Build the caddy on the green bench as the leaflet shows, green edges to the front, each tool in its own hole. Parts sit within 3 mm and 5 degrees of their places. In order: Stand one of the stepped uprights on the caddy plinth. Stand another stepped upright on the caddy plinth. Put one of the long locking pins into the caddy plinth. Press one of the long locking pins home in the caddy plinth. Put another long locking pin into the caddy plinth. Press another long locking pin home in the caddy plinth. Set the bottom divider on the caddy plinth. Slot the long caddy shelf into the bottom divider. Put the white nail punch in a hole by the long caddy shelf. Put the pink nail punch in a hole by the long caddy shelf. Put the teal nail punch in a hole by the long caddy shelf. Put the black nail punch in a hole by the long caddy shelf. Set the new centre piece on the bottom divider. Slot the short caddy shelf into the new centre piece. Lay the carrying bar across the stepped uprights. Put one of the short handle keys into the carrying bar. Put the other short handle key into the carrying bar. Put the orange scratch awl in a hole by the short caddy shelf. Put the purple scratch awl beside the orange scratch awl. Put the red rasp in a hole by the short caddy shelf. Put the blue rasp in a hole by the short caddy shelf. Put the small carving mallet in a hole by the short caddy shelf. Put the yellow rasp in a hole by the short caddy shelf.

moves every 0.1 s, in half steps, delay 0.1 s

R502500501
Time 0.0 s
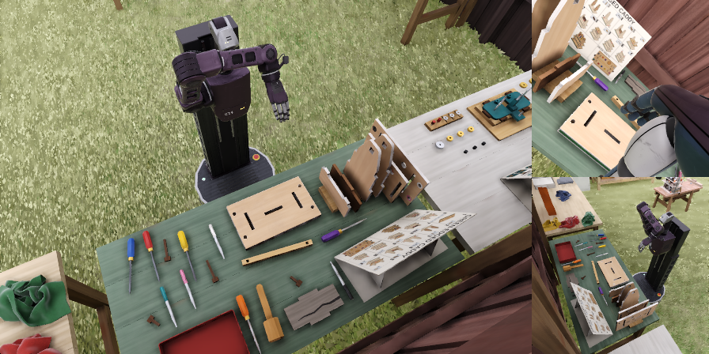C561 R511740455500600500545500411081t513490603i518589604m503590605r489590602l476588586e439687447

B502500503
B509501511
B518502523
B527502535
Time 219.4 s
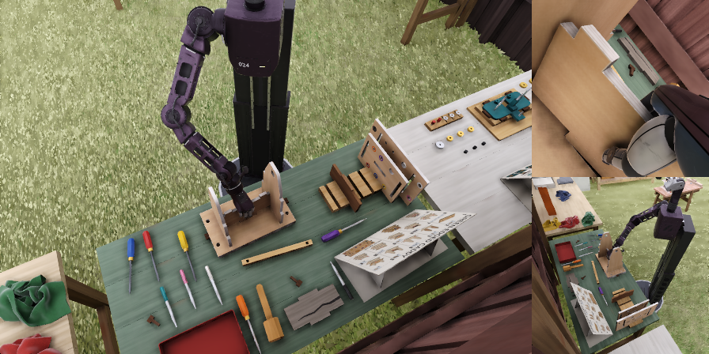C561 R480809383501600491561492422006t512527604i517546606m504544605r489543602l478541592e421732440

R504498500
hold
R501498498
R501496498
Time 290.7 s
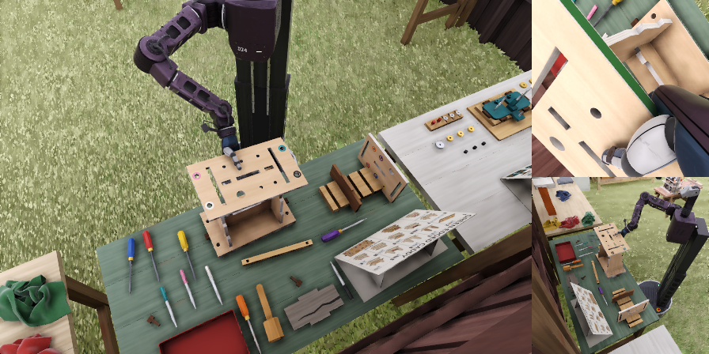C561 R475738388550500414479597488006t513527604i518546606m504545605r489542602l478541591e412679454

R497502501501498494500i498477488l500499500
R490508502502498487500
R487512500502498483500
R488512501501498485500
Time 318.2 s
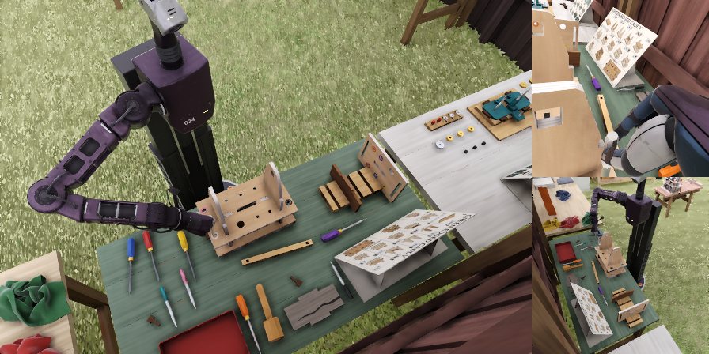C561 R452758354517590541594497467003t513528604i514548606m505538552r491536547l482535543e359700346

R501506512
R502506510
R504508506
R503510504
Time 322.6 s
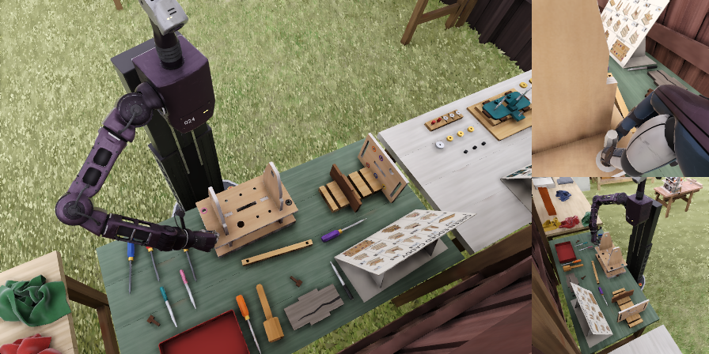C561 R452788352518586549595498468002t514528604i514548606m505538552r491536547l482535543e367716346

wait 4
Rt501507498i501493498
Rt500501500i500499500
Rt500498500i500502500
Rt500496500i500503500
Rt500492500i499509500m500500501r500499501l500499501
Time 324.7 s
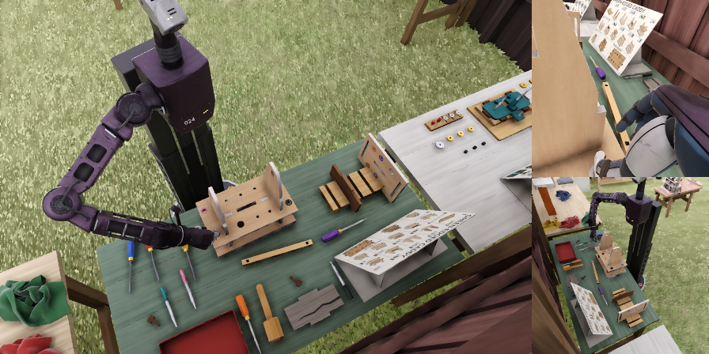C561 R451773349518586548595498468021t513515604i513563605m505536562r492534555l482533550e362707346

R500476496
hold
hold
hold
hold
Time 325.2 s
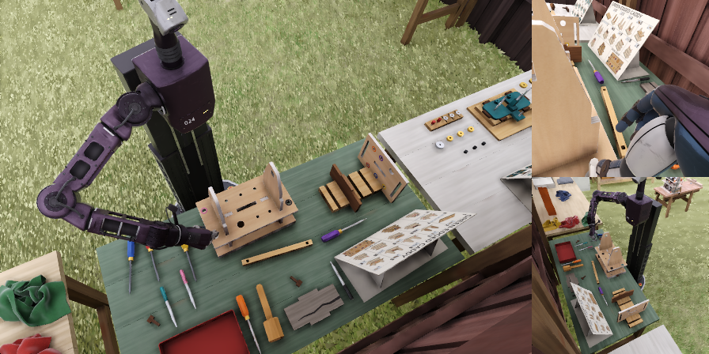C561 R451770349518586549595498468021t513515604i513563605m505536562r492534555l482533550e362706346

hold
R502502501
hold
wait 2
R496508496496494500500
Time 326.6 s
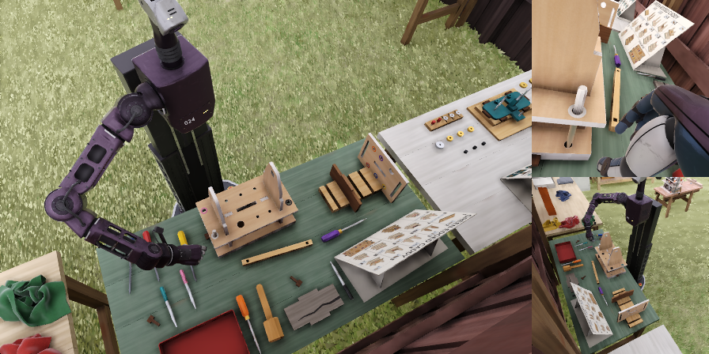C561 R435789334504596529600494507015t513520604i513559605m505536562r492534555l482533550e363713347

R441566457477468502500t500507499i500493499m500500498r500500499l500500498
R438568458476468499500t500502500i500498500m500501500r500500501l501500500e514526503
R440566459477470497500t500498500i500501500r500500501
R442562460477470497500m500500502l500500501
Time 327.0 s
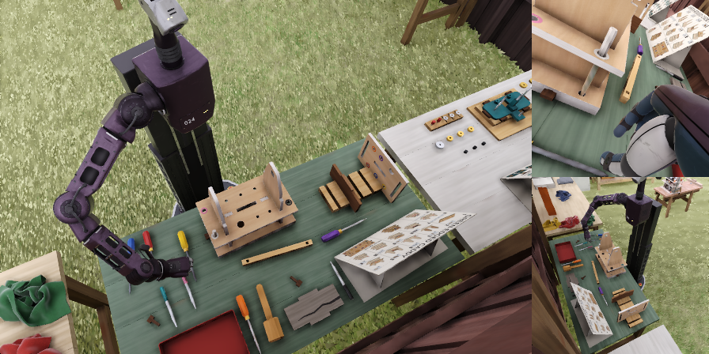C561 R422803324500599514596496528013t513521604i513558605m505537562r492534556l482533550e366718348

R445560462478470496500
R455550469480474495500
R468536479484480496500
R483520489
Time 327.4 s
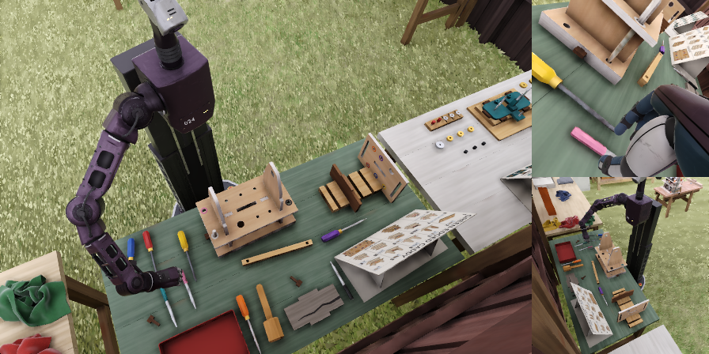C561 R414812319502600503590497543015t513520604i513559605m505536563r492534556l482533550e371726349

hold
hold
hold
hold
hold
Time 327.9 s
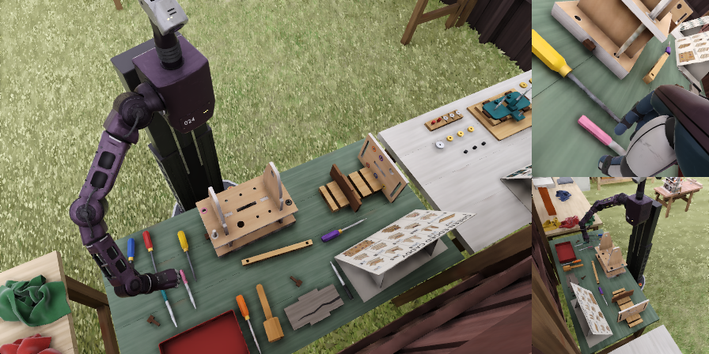C561 R414813318502600501590498544015t513520604i513559605m505536563r492534556l482533550e371726349

R500498500
hold
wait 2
R510510516t500503500i500499500
R519524530t500507499i500494499m500500498r500500498l501500499
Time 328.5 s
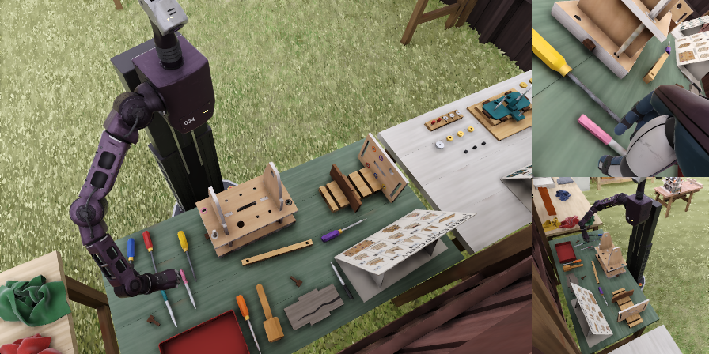C561 R414813318502600501590498544015t513520604i513559605m505536563r492534556l482533550e371726349

R527534540500498500500t500502500i499500500m500500499r500499500l501500500
R527538540t500505499i500496499m500500499r500500499l500500499
R522536531t500499500i500501500m500500501r500500501l500500501
R514534521498500499500t500504499i501496499m500500499r500500499l500500499
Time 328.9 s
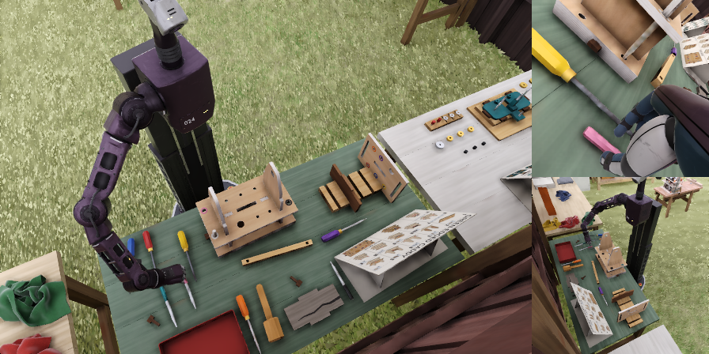C561 R418820325502600502589497545008t513525604i513555604m506536561r492534555l482533549e373731351

R508530511t500507498i501493498m500500497r500500497l500500498
R504524506r500500497l501500498
R503514504t499495502i499504502m500500502r500500502l500500501
Rt499491502i499505502m500500502r500500502
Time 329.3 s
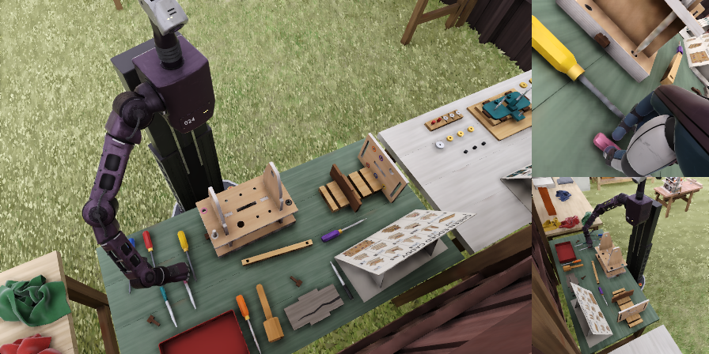C561 R420825327503600501589497545000t513531602i514549603m506536559r492534553l482533548e376735353

Rt500491502i499506502
Rt500497501m500501501r500500501l500500501
Ri500501500
R500500500t500501500
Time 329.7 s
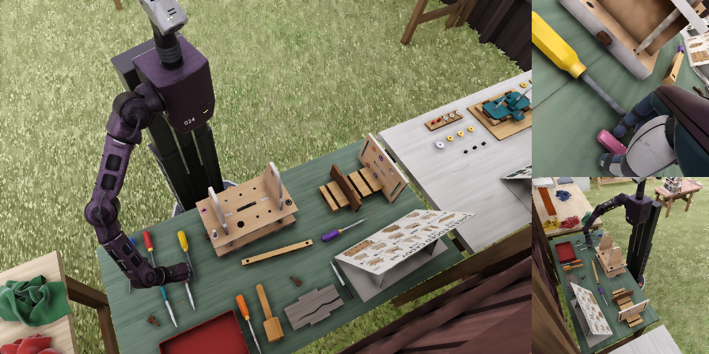C561 R420826327502600501589497545012t512522605i513556605m506537562r492534555l482533550e376735353

R500502500
R502504501
R501498503
hold
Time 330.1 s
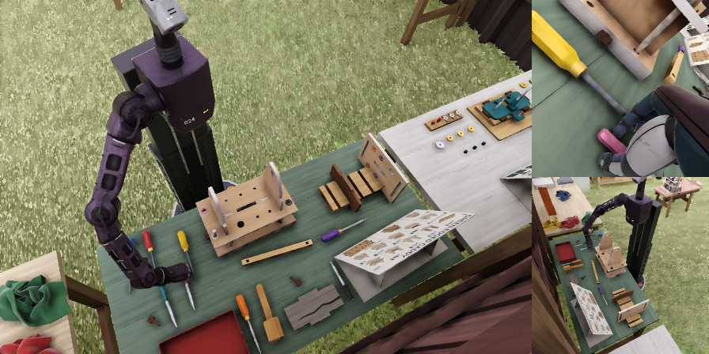C561 R420826327502600501589498545012t513522605i513556605m506537562r492534556l482533550e377735353

hold
R502500501
hold
hold
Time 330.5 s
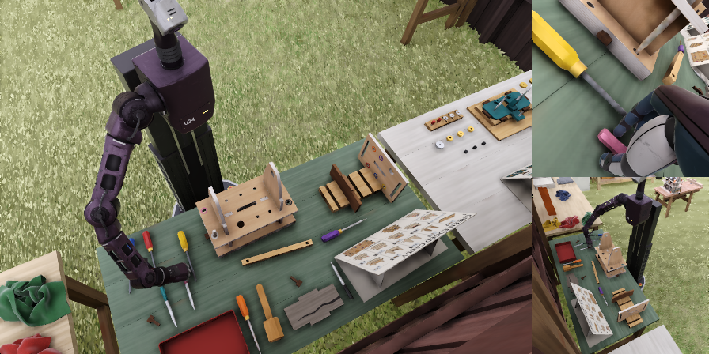C561 R419826327502600501589497545011t513522605i513556605m506537562r492534556l482533550e376735353

Rt500505500i500496500
hold
Rt500506500i500496500
Rt500505500i500496500
Rt500505500i500496500
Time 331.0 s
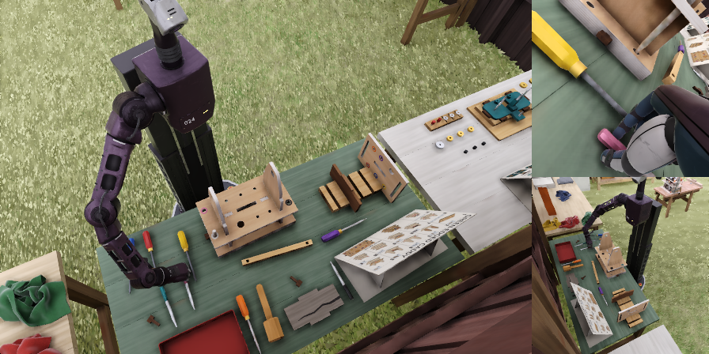C561 R420826326502600501589497545004t513528605i513552605m506537562r492534556l482533550e377735353

Rt500506499
Rt500505498i500497499
Rt501509497i502492497m500500498r500500498l500500498
Rt501510496i502489496m500500497l501500498
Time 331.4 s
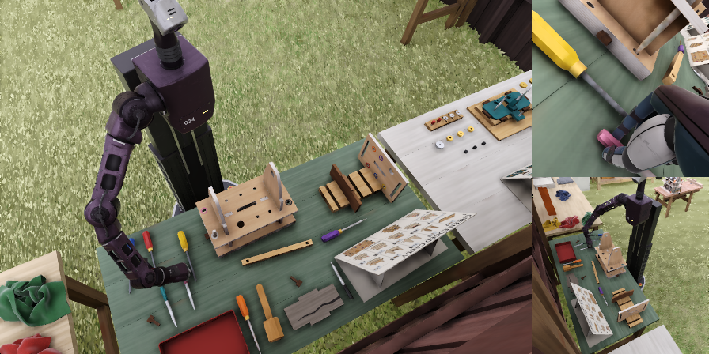C561 R419826326502600501589497545002t513530605i513551606m506537562r492534556l482533550e377735353

Rr500500497
Rm500500497l501501498
Rt501510497r500500498
Rm500500497r500500498l500500498
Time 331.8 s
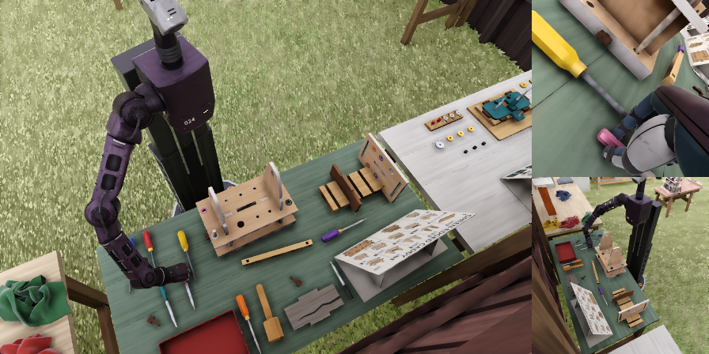C561 R420826326502600501589497545001t513530604i513550605m506537558r492534552l483534547e377735353

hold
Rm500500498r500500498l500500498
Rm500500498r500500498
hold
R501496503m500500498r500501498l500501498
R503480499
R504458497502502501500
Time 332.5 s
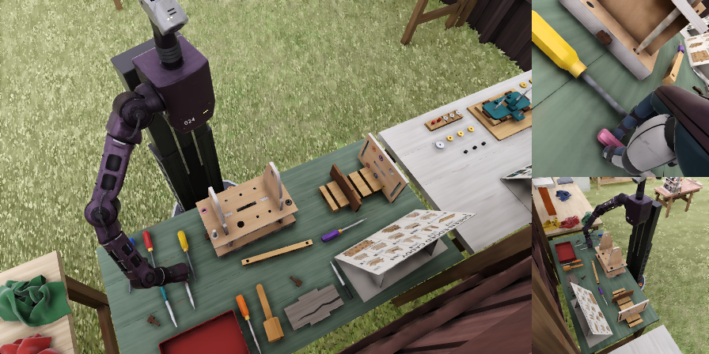C561 R420825327502600501589497545001t513530604i513550605m506537554r492534549l482534544e376734352

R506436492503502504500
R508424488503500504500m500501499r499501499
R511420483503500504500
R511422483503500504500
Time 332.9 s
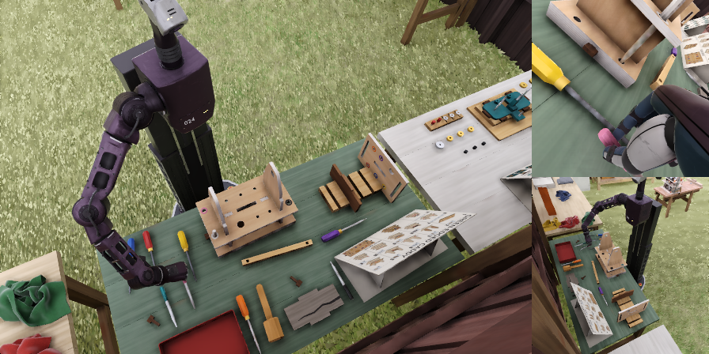C561 R421811324500600502590499544002t513530604i513550605m506538553r491535547l482535543e370725349

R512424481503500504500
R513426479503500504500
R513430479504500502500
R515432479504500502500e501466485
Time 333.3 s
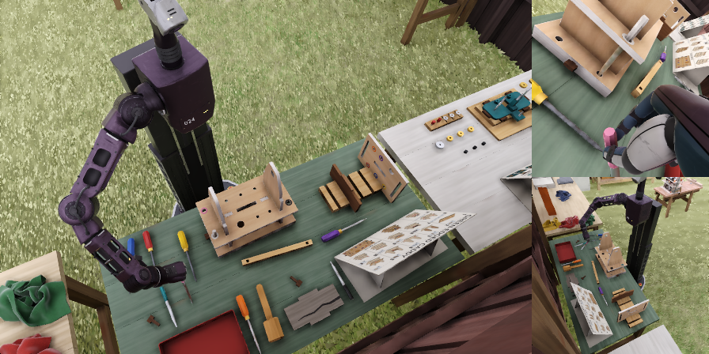C561 R423798320498600504590500544001t513531604i513550605m506538552r491535547l482535543e367718347

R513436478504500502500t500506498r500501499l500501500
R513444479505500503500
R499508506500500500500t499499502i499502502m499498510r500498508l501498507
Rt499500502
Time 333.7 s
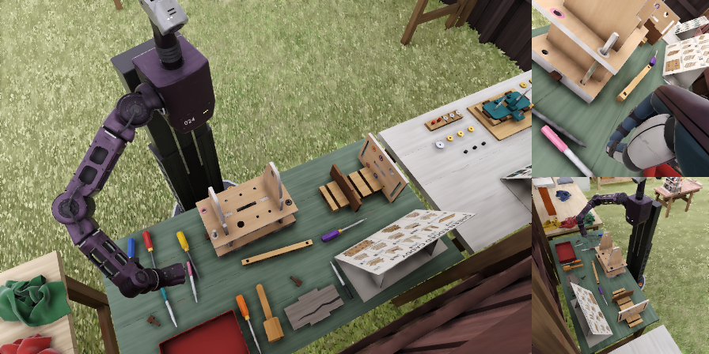C561 R425788316497600506590500544000t513535603i514546604m506537555r491535548l482534544e368714345

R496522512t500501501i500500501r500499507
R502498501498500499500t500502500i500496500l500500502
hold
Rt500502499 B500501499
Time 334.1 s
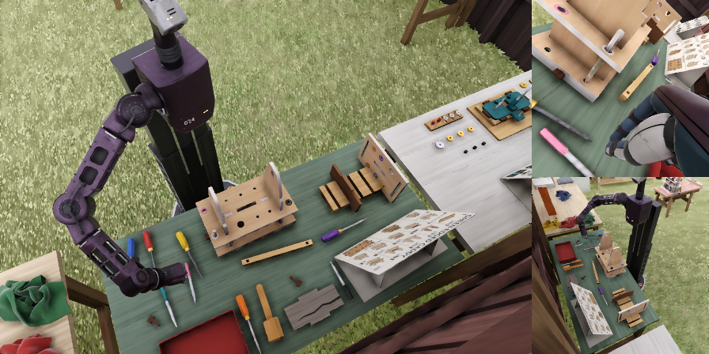C561 R424791318497600505590500544000t512535605i514546606m505536562r491534555l482533550e368715345

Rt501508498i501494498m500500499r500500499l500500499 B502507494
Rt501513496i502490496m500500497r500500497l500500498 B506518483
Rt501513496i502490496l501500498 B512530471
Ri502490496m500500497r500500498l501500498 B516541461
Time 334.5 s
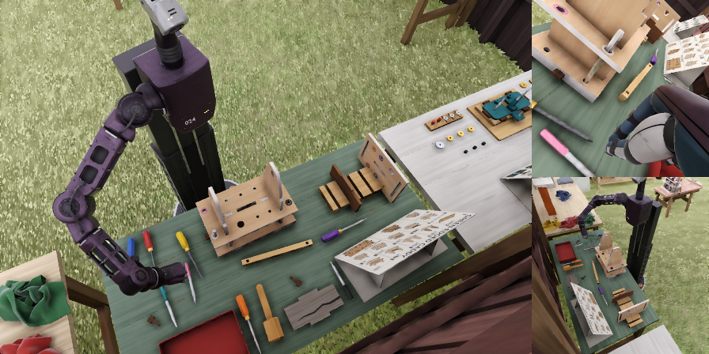C561 R424791319498600505591500541000t512537605i514544606m505536560r491534553l482533549e370715351

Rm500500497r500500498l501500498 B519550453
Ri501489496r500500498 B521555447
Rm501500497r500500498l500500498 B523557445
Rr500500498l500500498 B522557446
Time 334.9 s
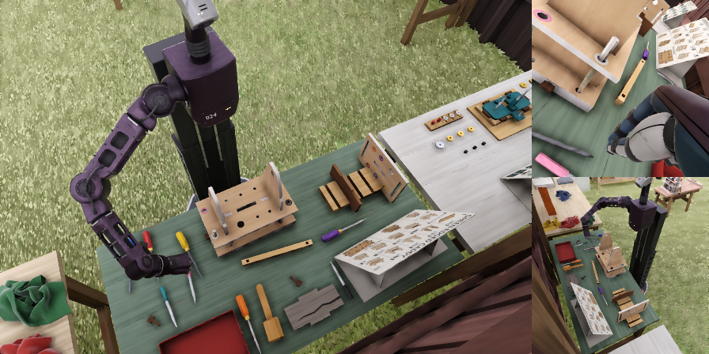C561 R429790328498600505596500527000t512538605i514545606m505536557r492534551l483533547e379715367

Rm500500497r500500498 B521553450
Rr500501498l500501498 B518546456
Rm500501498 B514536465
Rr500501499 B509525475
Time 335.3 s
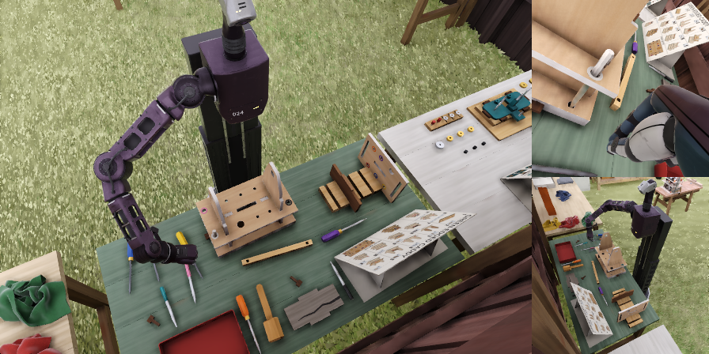C561 R434791335499600506599500513000t512537605i514545606m505536554r492534549l482534544e390715380

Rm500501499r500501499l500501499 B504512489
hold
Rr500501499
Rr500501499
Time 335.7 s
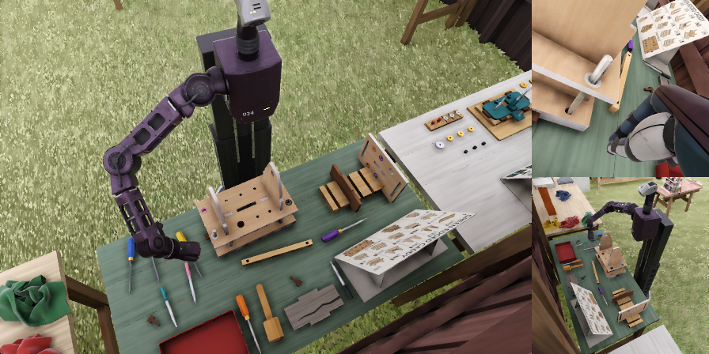C561 R435791336499600506599500510000t512537605i514545606m505538553r492535548l482535543e391715382

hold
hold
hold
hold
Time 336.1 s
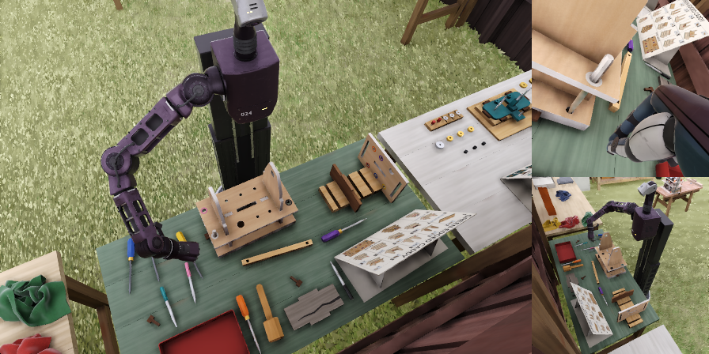C561 R435791336499600506599500510000t512537605i514545606m505538553r492536547l482535543e391715382

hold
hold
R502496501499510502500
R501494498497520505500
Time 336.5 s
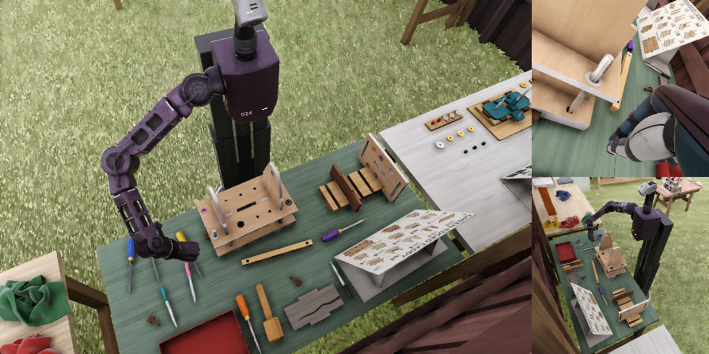C561 R435791336499600506600500510000t512537605i514545606m505538553r492536547l482535543e391714382

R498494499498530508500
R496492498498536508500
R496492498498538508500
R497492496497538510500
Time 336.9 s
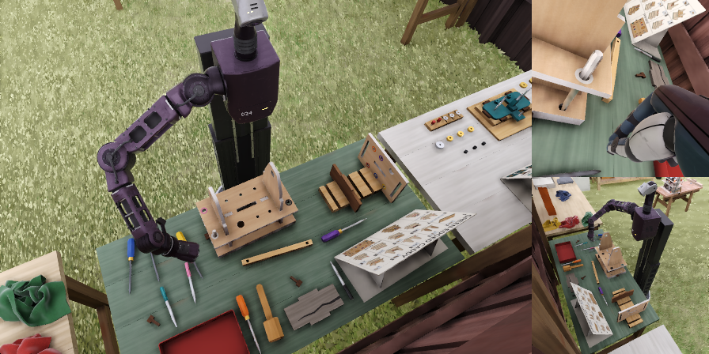C561 R434789335495600505599506485000t512537605i514545606m505538553r492536547l482535543e387711385

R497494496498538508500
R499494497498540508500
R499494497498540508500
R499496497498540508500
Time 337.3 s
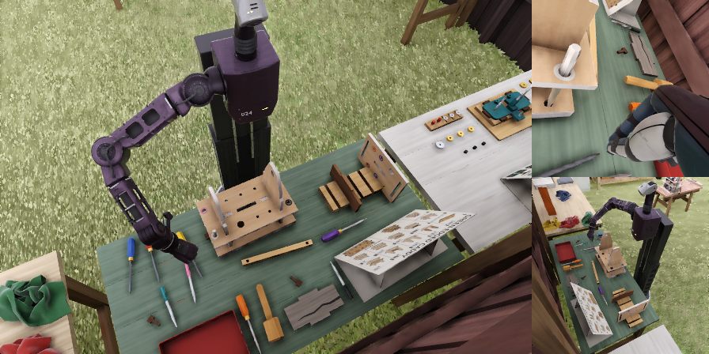C561 R433789335491599506592511462000t512537605i514545606m505538553r492536547l482535543e385707387

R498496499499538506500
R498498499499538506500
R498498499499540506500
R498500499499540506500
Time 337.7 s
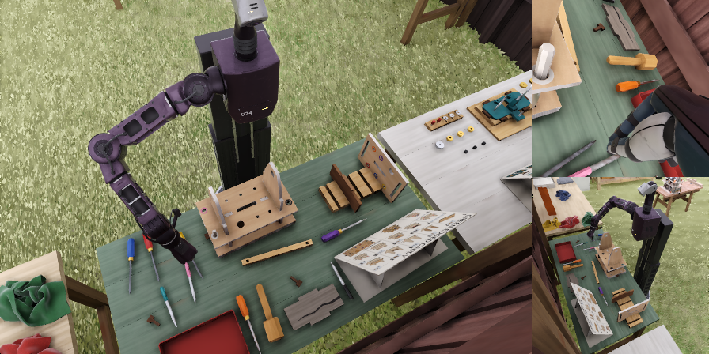C561 R432788334488599508578515439000t512537605i514545606m505538553r492536547l482535543e384706388

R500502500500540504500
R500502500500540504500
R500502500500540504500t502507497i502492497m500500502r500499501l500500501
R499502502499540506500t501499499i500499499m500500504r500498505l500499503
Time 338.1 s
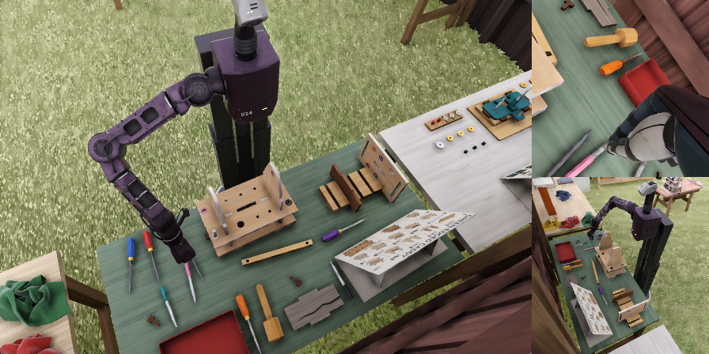C561 R431788334487598511558517420000t512537605i514545606m505538553r492536547l482535543e384707388

R499504502499540506500t501491500i499506500m500498507l501498506
R499506502500540504500t500493500i499504500m500499507
R499506502498540504500t500487500i499511500m500500505r500500502
R500506500498540504500t500494500i499505500m500500502r500500502
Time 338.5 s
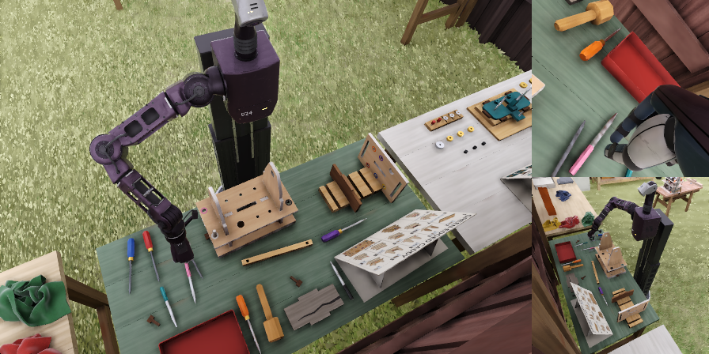C561 R431790334488598515530518406002t512528605i513550606m505536561r492534552l482533549e385709388

R499508502499540506500t500492500i499508500m500500501l500500501e509510491
R501510503499540506500i500505500r500500502l500500501
R500510504497538505500
R500512504498538504500r500500502
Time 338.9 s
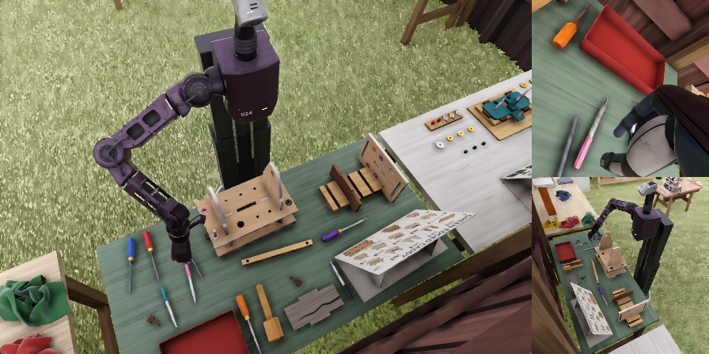C561 R430791334489598517506518402013t512521604i513557605m505536562r492534554l482533550e387712386

R500512504498538504500
R499514506497540505500
R501514507496540507500
R501514507498540508500
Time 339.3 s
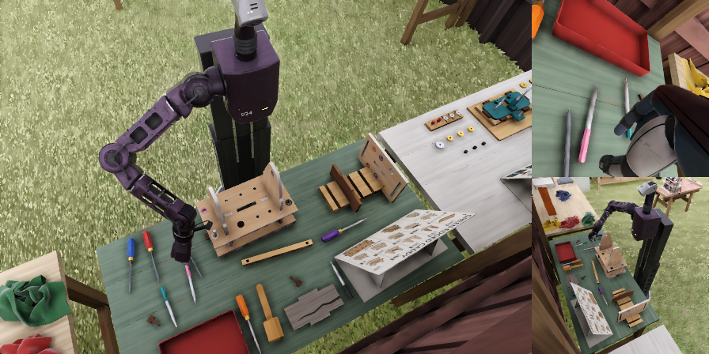C561 R430794335491598518479516404014t512521604i513558605m505536562r492534556l482533550e390717385

R502516505499538506500
R502518505497538505500
R503520508496538507500e524522487
R504520509498538508500e530500468
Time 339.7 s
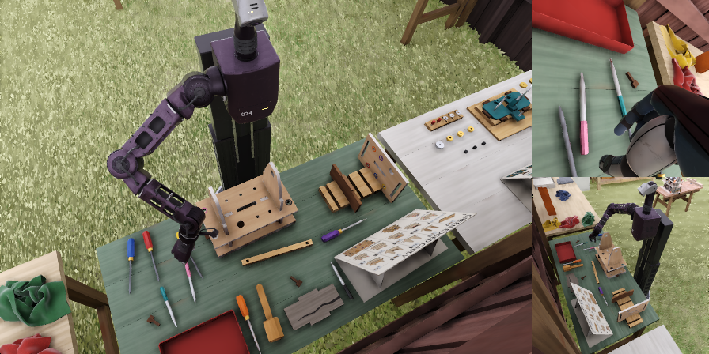C561 R430798337492598519450513414014t512521604i513558605m505536562r492534556l482533550e394722383

R504520509498538508500e538476447
R503520508498538508500e542462438
R500520509497538510500e547468443
R500520509499540511500e552478450
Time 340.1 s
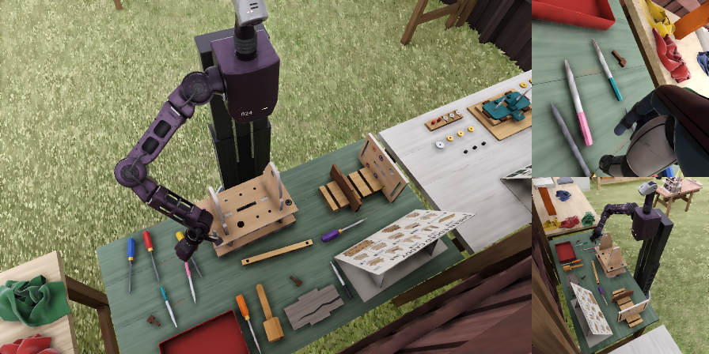C561 R430802338492598520432509428014t512521604i513558605m505536562r492534556l482533550e403717372

R500522509499540511500e555488456
R500524509499538511500e554496464
R502524510499538511500e552506472
R502524510501536512500e551512479
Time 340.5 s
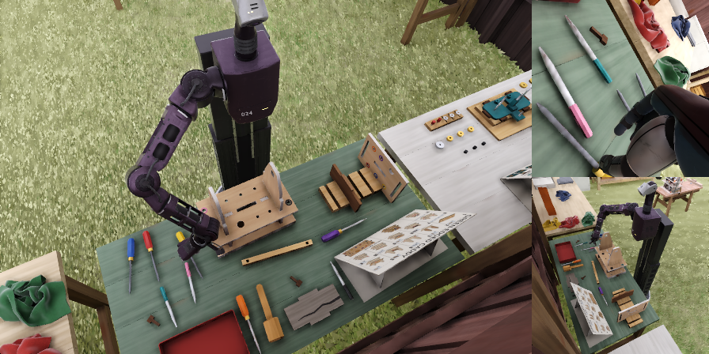C561 R430807340491597522412502452014t512521604i513558605m505536562r492534556l482533550e413716365

R501522507502532510500e543514486
R502518505501524507500e534512490
R502510505500514504500
R501502503
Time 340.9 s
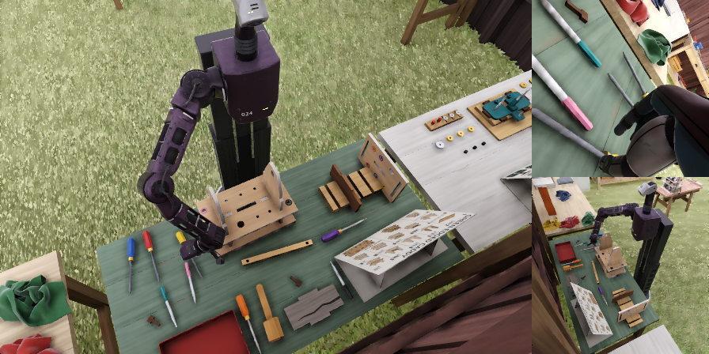C561 R430811341490597524406498467014t512521604i513558605m505536562r492534556l482533550e420718362

hold
hold
R490514493i500499500e507502499
R479528480t501502500e519510498
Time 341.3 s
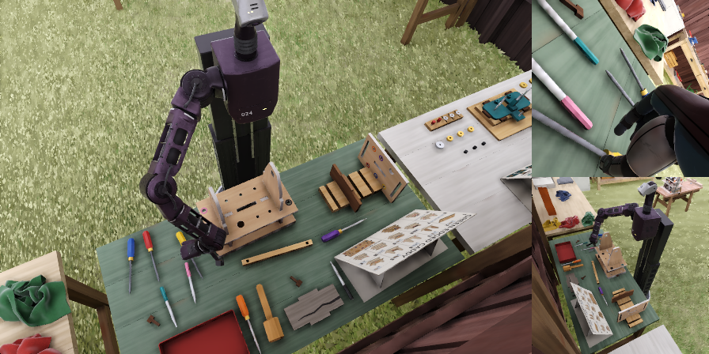C561 R429812340490597524405498468014t512521604i513558605m505536562r492534556l482533550e421718362

R470538471t501506499i501494499m500500499r500500499e521520502
R469540469t500501500i500499500m500500501r499500500e521530506
R473540478t500504499i500496499m499500500r500500499e520534510
R482534487t500499500i499501500m500500501r500500501e520532510
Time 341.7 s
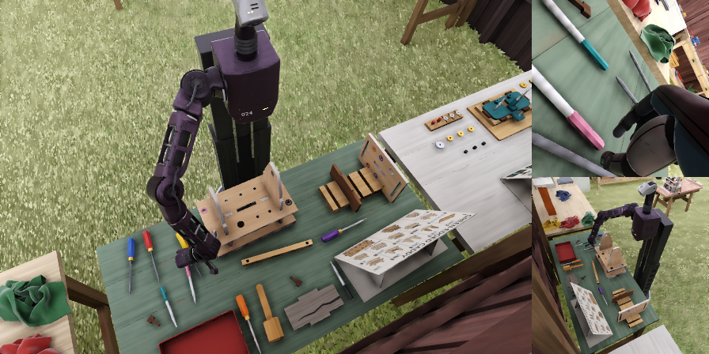C561 R423820334490596524405498468009t513524604i513555605m505536562r491534555l482533550e425724363

R494532495r500500501
R498526499r500500501
R502516501r500500499
Rr500500499
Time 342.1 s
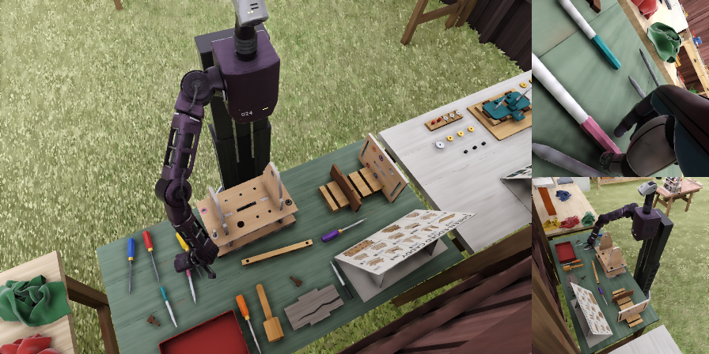C561 R422826334490596524405498468010t513523604i513556605m505536563r492534556l482533550e429729365

hold
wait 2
R502502501t500499501
R502504501
R501498503
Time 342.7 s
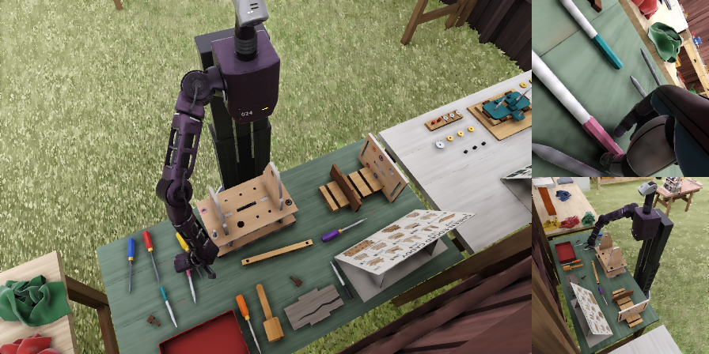C561 R422826333490597524405498468010t512523604i513556605m506536563r492534555l482533550e429729365

hold
hold
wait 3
Rt501505499i500498500
Rt500506499i500496500
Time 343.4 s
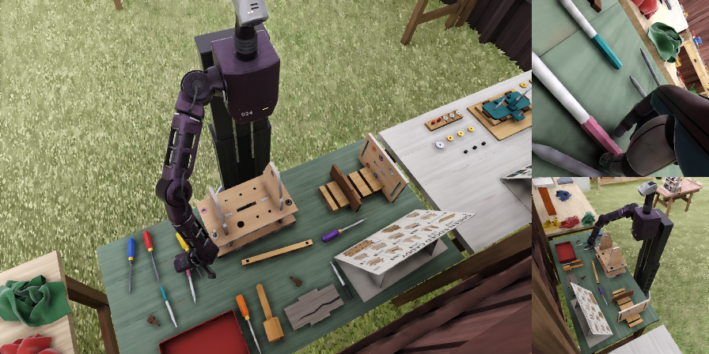C561 R422826333490597524405498468011t512523605i513556605m506536563r492534555l482533550e429729365

hold
Rt500504500i500496500
Rt500503500i500496500
Rt500503500i500496500
